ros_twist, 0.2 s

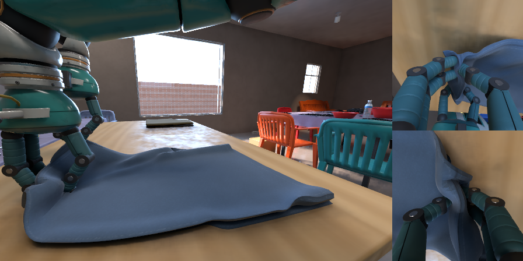R 399 208 21, 0 0 -100, -17 99 0, 3, tips 0 -14 146, 12 6 147, -12 5 147. L 500 246 74, -18 -3 -98, 30 -95 -3, 0, tips 0 8 144, 12 -9 146, -12 -7 145. Base. Head -3 11. Camera 184 -5 150, 98 -5 -20, -5 -100 0

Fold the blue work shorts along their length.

right_twist: {linear: {x: 0.000, y: -0.015, z: 0.031}, angular: {x: 0.01, y: -0.01, z: 0.07}}
right_gripper: {position: 0.000}
right_thumb: {thumb_x: 0.000, thumb_y: 0.042, thumb_z: -0.026}
right_index: {index_x: 0.000, index_y: -0.033, index_z: -0.018}
right_middle: {middle_x: 0.000, middle_y: -0.031, middle_z: -0.017}
left_twist: {linear: {x: 0.003, y: -0.007, z: 0.011}, angular: {x: 0.00, y: -0.09, z: 0.00}}
left_gripper: {position: 0.000}
left_thumb: {thumb_x: 0.000, thumb_y: 0.000, thumb_z: 0.000}
left_index: {index_x: 0.000, index_y: 0.000, index_z: 0.000}
left_middle: {middle_x: 0.000, middle_y: 0.000, middle_z: 0.000}
cmd_vel: {linear: {x: 0.000, y: 0.000}, angular: {z: 0.00}}
head: {pan: 0.00, tilt: 0.00}
